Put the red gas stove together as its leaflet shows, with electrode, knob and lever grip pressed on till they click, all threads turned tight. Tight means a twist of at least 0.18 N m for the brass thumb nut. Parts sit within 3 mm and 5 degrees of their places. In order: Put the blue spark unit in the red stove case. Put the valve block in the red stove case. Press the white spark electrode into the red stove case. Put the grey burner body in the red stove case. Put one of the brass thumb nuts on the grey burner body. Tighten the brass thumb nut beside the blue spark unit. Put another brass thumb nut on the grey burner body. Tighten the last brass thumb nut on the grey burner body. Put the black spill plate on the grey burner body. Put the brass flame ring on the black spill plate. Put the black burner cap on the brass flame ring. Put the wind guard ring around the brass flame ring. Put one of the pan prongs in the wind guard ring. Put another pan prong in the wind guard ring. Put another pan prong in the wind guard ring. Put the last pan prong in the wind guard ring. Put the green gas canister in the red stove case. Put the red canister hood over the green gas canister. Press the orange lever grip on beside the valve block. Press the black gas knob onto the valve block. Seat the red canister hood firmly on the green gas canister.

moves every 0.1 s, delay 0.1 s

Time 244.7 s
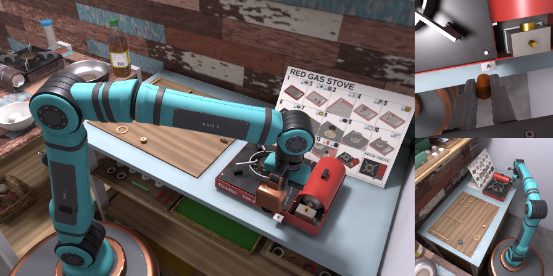C539 R552682405500600500585501447016

R499514497
hold
R499501500
hold
hold
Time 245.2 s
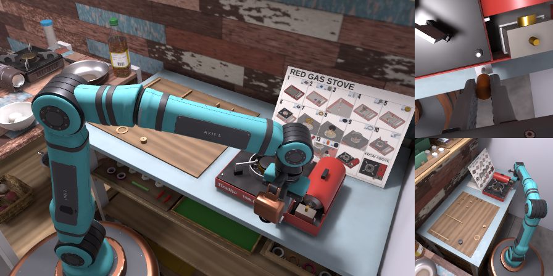C539 R552689403500600500583500444016

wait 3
R498498501
hold
hold
R499498500
hold
hold
R499506500
R499512500501500499500
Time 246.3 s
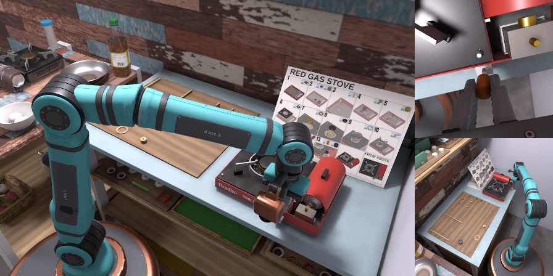C539 R552689403500600500583500444016

R499517500
R498517500
R498516500
R498514500
R499512500
